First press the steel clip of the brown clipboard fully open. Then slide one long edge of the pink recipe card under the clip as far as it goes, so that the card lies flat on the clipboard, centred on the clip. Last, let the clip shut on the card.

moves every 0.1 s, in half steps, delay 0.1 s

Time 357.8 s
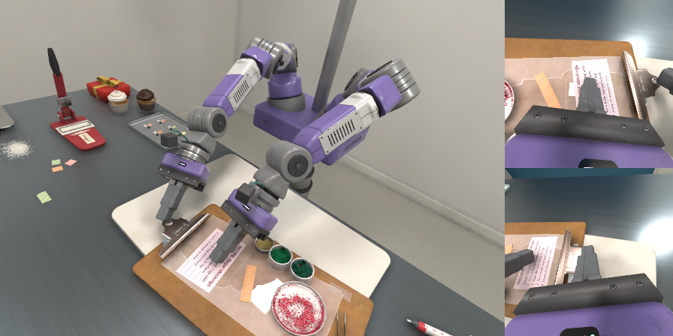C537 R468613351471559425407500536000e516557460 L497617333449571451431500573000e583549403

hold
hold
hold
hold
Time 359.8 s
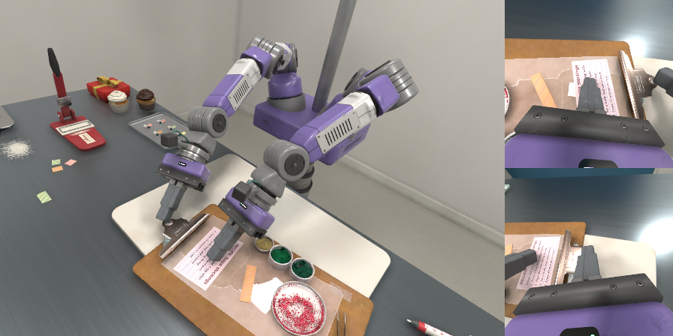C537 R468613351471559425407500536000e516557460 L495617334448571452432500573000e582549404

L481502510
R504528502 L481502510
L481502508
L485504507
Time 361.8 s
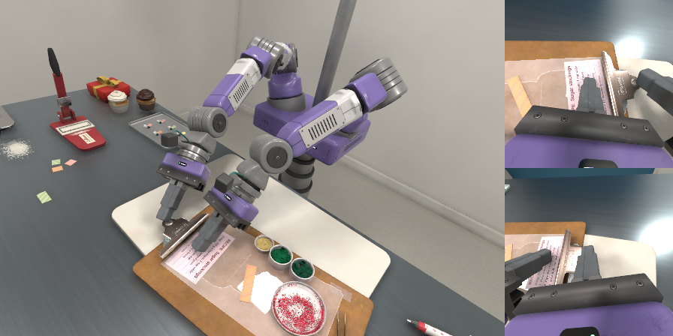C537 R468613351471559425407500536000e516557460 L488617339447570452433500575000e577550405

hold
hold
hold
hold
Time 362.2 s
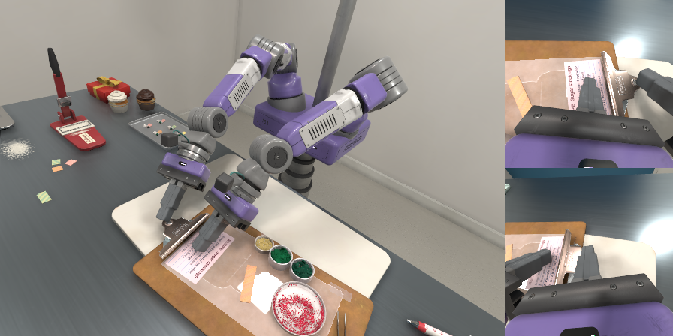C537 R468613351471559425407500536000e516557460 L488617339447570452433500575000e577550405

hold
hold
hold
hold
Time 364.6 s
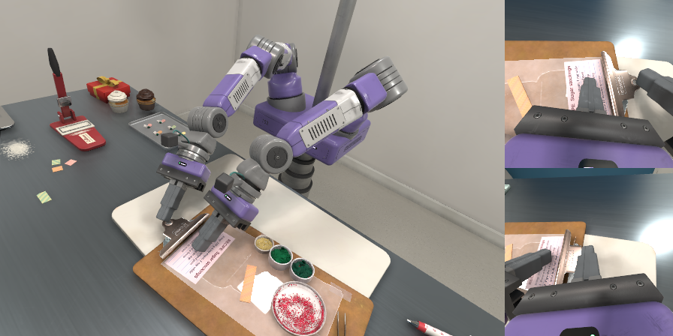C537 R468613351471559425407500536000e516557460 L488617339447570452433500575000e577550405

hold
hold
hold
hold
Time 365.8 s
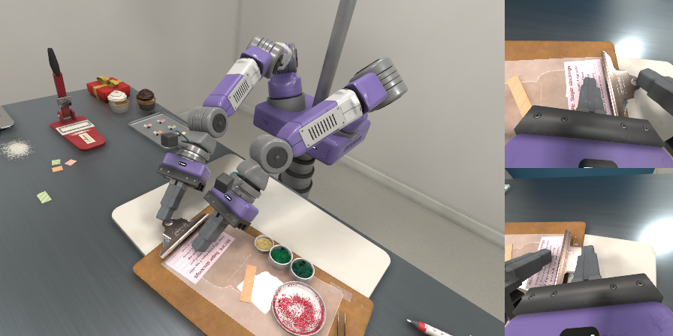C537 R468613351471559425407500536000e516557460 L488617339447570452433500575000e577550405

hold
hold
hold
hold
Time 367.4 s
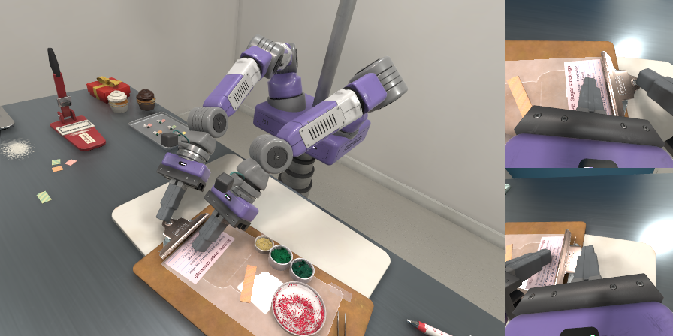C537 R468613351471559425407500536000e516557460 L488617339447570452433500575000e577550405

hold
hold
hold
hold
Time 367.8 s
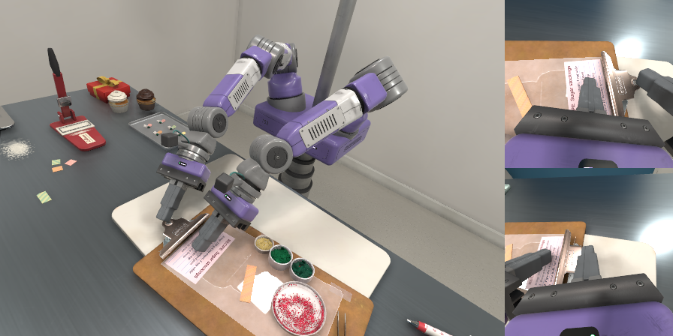C537 R468613351471559425407500536000e516557460 L488617339447570452433500575000e577550405

L498498496
L500492496
L509490491
L517494488
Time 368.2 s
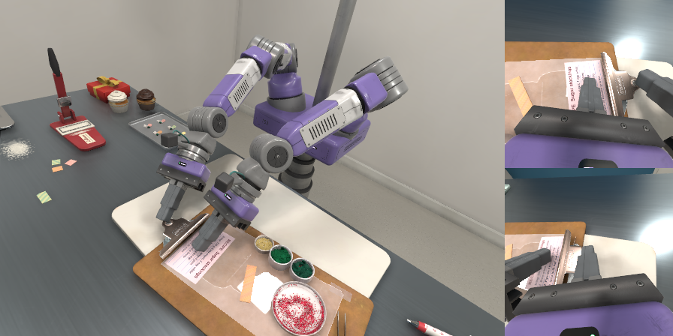C537 R468613351471559425407500536000e516557460 L488616339447570452433500574000e577549405

L515502487
L507508491
L503512494
L500512496
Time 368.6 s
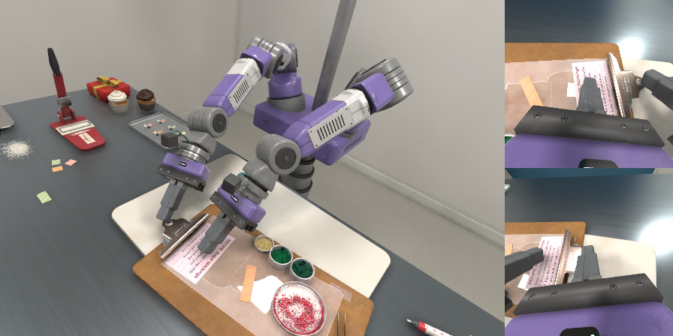C537 R468613351471559425407500536000e516557460 L491616337447570452433500575000e580549404

L500510498
L498508498
hold
hold
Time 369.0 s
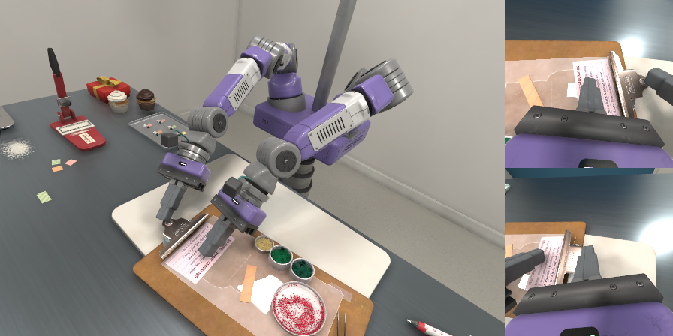C537 R468613351471559425407500536000e516557460 L492617336447570452433500575000e580550404

hold
hold
hold
hold
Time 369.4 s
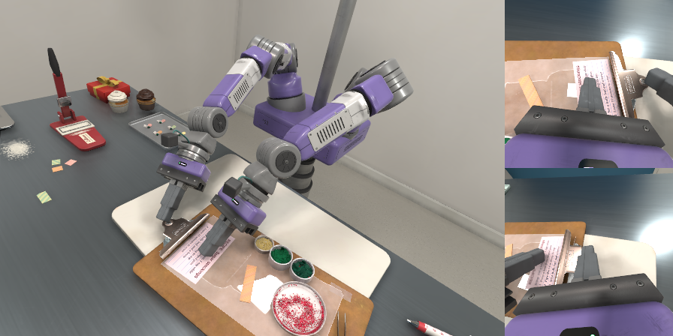C537 R468613351471559425407500536000e516557460 L492617336447570452433501575000e580550404

hold
L492506503
L485506509
L483506510
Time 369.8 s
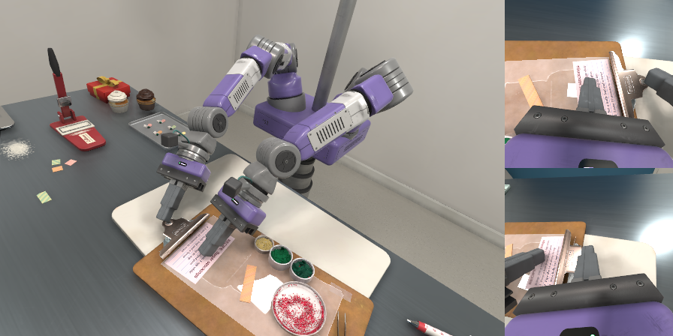C537 R468613351471559425407500536000e516557460 L491617337447570452433501574000e579550404

L487506505
L492506501
hold
hold
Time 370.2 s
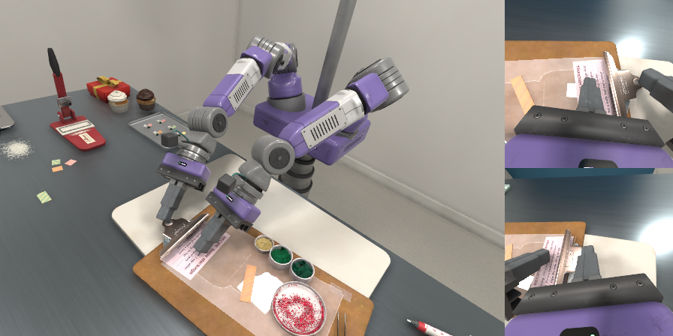C537 R468613351471559425407500536000e516557460 L489617338447570452433501574000e578550405

R502528502
hold
hold
hold
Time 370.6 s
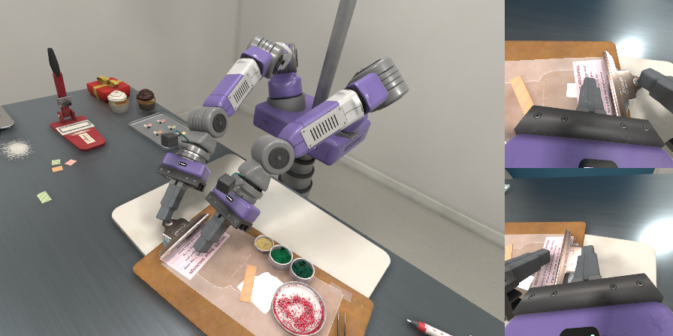C537 R468613351471559425407500536000e516557460 L489617338447570452433501574000e578550405

hold
hold
hold
hold
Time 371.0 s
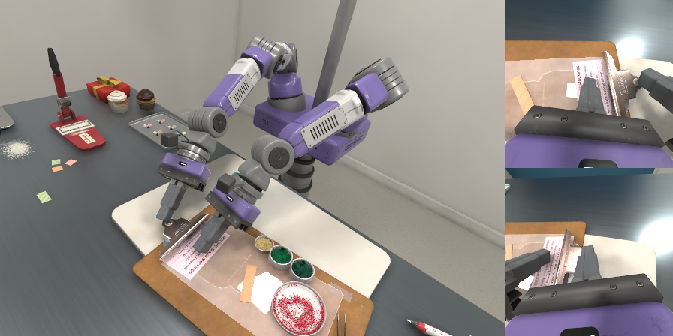C537 R468613351471559425407500536000e516557460 L489617338447570452433501574000e578550405

hold
hold
hold
hold
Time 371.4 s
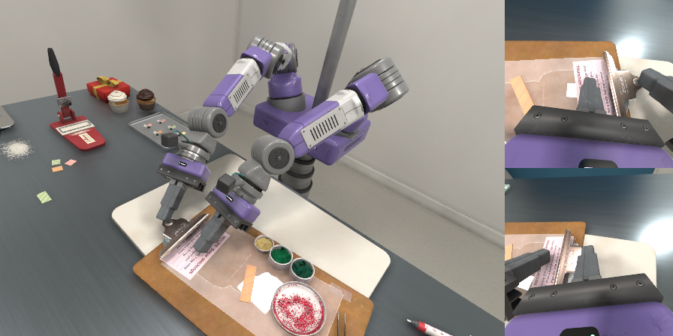C537 R468613351471559425407500536000e516557460 L489617338447570452433501574000e578550405

hold
hold
hold
hold
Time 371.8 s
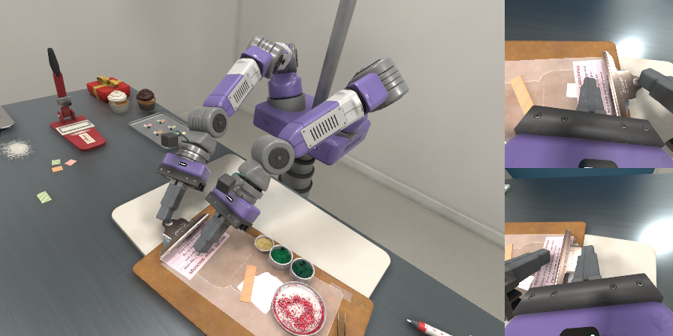C537 R468613351471559425407500536000e516557460 L489617338447570452433501574000e578550405

hold
hold
hold
hold
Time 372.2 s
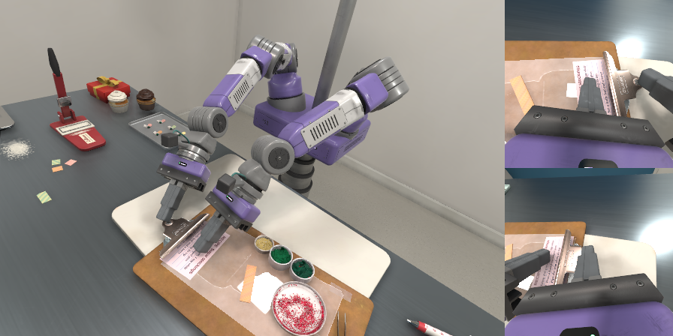C537 R468613351471559425407500536000e516557460 L489617338447570452433501574000e578550405

hold
hold
hold
hold
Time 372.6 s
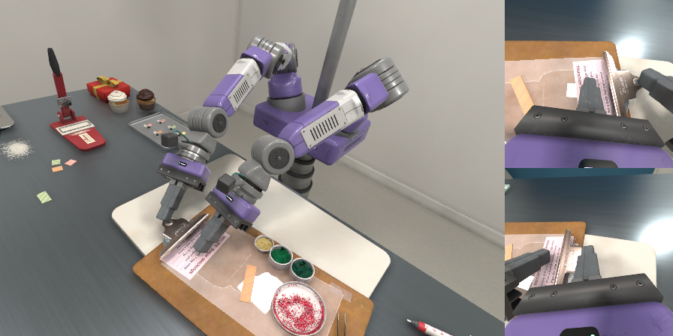C537 R468613351471559425407500536000e516557460 L489617338447570452433501574000e578550405

hold
hold
hold
hold
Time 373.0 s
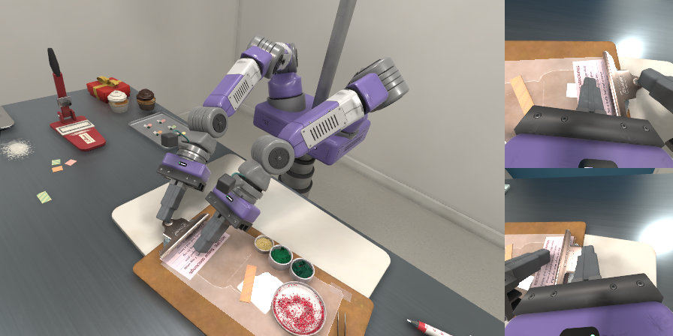C537 R468613351471559425407500536000e516557460 L489617338447570452433501574000e578550405

hold
hold
hold
hold
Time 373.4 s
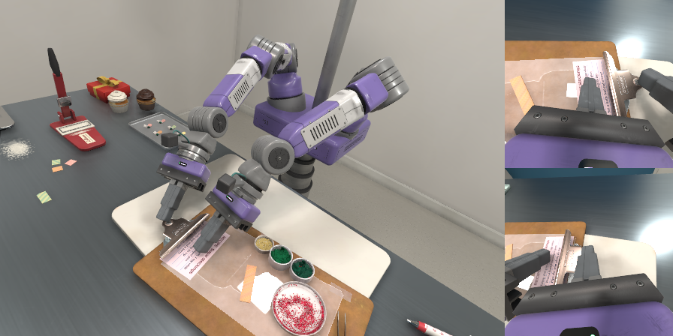C537 R468613351471559425407500536000e516557460 L489617338447570452433501574000e578550405

hold
hold
hold
hold
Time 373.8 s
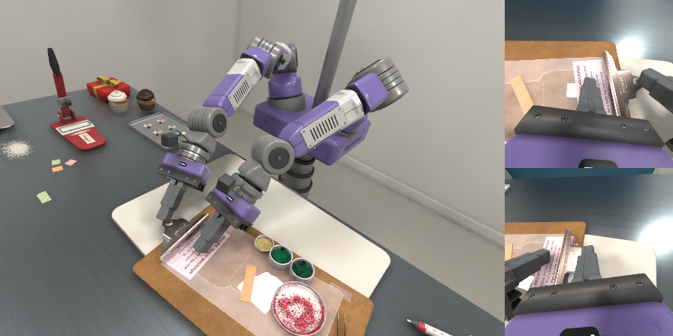C537 R468613351471559425407500536000e516557460 L489617338447570452433501574000e578550405

hold
hold
hold
hold
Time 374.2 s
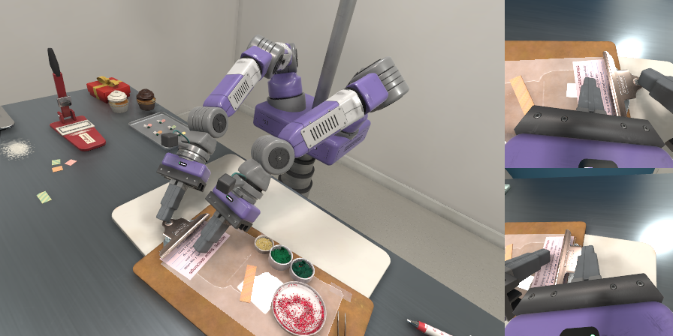C537 R468613351471559425407500536000e516557460 L489617338447570452433501574000e578550405

hold
hold
hold
hold
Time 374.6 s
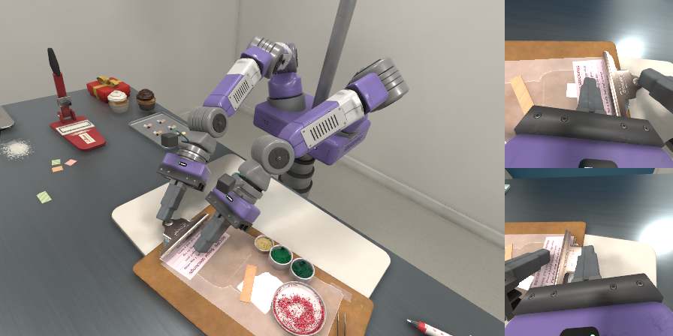C537 R468613351471559425407500536000e516557460 L489617338447570452433501574000e578550405

hold
hold
hold
hold
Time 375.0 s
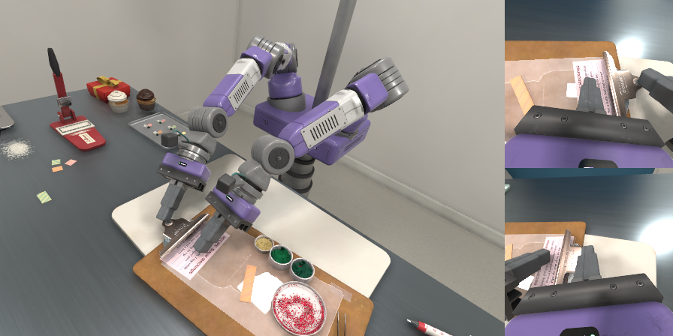C537 R468613351471559425407500536000e516557460 L489617338447570452433501574000e578550405

hold
hold
hold
hold
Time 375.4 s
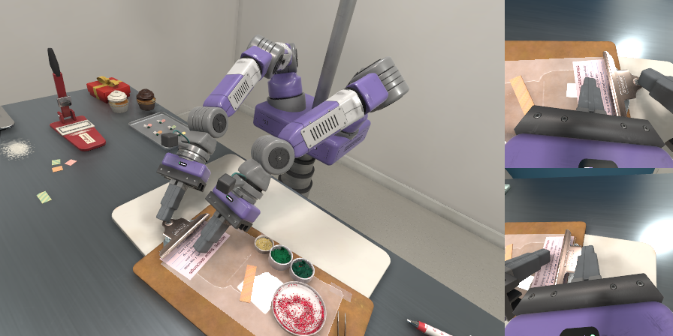C537 R468613351471559425407500536000e516557460 L489617338447570452433501574000e578550405

hold
hold
hold
hold
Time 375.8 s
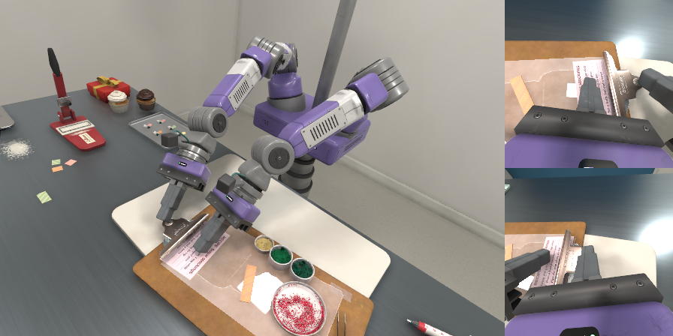C537 R468613351471559425407500536000e516557460 L489617338447570452433501574000e578550405

hold
hold
hold
hold
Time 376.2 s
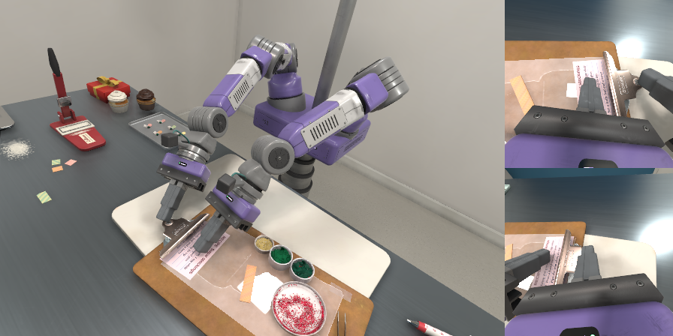C537 R468613351471559425407500536000e516557460 L489617338447570452433501574000e578550405

hold
hold
hold
R502526502 L496506500
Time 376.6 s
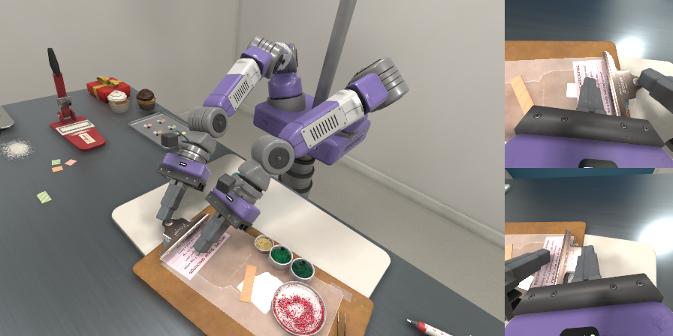C537 R468613351471559425407500536000e516557460 L489617338447570452433501574000e578550405

R504518500
R508508499
R508502499
R506498499
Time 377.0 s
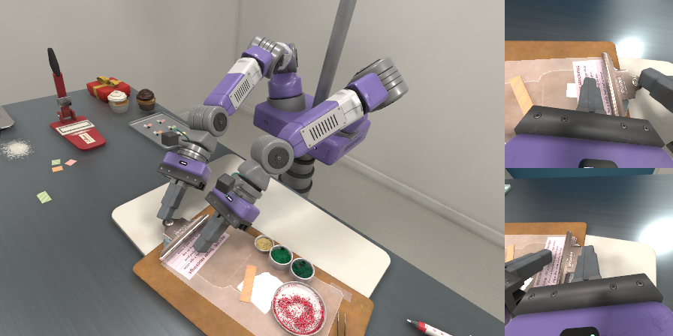C537 R469611351471560425407500536000e517556460 L489617338447570452433501574000e578550405

R504498498
R502496498
R500490500
R500476500502500500529 L498504500
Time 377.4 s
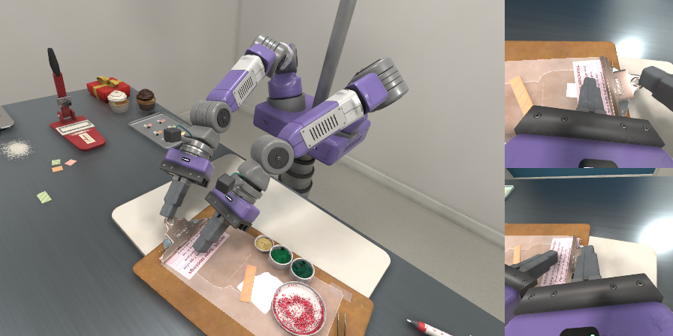C537 R470609350472561426407500536000e518556460 L489617338447570452433501575000e578549405

R501452508 L502488502
R500436520500500500540 L508468503502500500531
R498432538500500500540 L527444509500500500500
R501442550500500500540 L546432519500500500540
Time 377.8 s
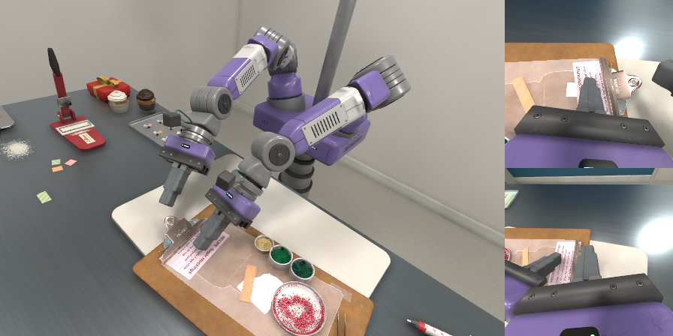C537 R470600352472562426407500536000e519549462 L489614339447571453433500574000e579548405

R502456555500500500540 L558440524500500500540
R503468553500500500540 L558456524500500500540
R500480540502500500540 L546472519500500500540
R499486528502500500539 L533484511500500498540
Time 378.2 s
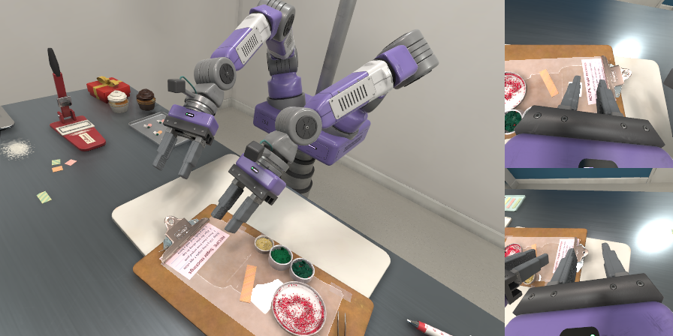C537 R471589365471561426407500536062e520530472 L502601344447570452433500574046e592532410

R501494514 L516494506502500500540
hold
L500500500500500500500
hold
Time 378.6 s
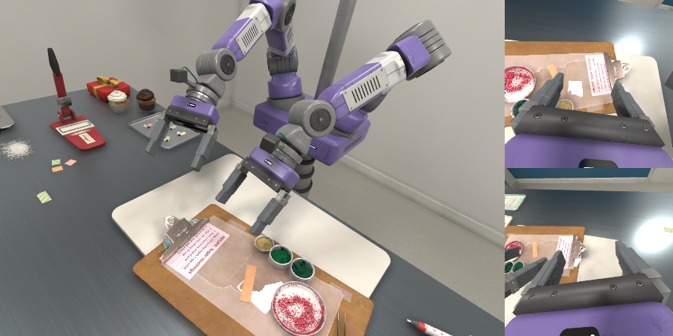C537 R471588368471562427407500536094e520528474 L505599345447571453433500574093e594531411

hold
hold
hold
hold
